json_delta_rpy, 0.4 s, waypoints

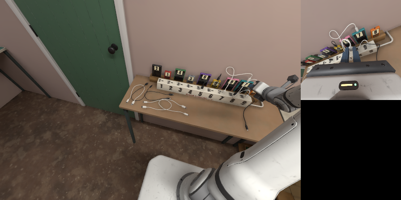R 611 -210 220, 84 11 -53, -12 -92 -38, 11. Base. Camera -5 173 705, 59 18 -78, 30 -95 0

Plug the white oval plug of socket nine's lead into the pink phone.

{"arm": {"position": {"x": 89.6, "y": 29.9, "z": -9.0}, "rotation": {"roll": -14.5, "pitch": 0.3, "yaw": 5.1}, "grip": 0.05}, "base": {"forward": -0.1, "left": 0.0, "turn_left": 0.0}}
